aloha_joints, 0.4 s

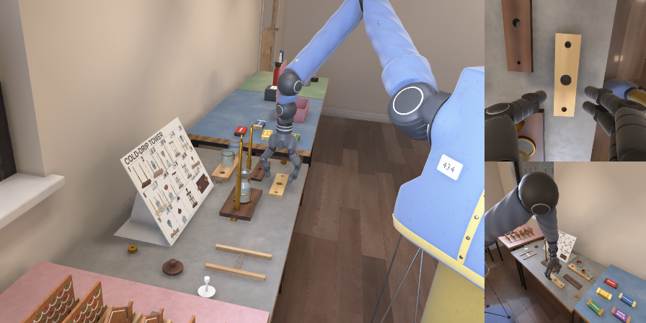R joints 33 130 -74 135 -45 3 -36, 203 -687 63, 0 1 -100, -74 68 0, 67, tips 0 -45 176, 15 44 178, -15 44 178. Torso joints 555. Base. Camera 1035 494 744, -45 -80 -40, -88 47 6
[0.578, 2.265, -1.284, 2.359, -0.787, 0.050, -0.620, 0.44, 0.000, -0.045, 0.176, 0.015, 0.044, 0.178, -0.015, 0.044, 0.178, 0.555, 0.000, 0.000, 0.000]

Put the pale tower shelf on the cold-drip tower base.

[0.576, 2.257, -1.294, 2.361, -0.781, 0.031, -0.625, 0.44, 0.000, -0.046, 0.176, 0.015, 0.044, 0.178, -0.015, 0.044, 0.178, 0.555, 0.000, 0.000, 0.000]
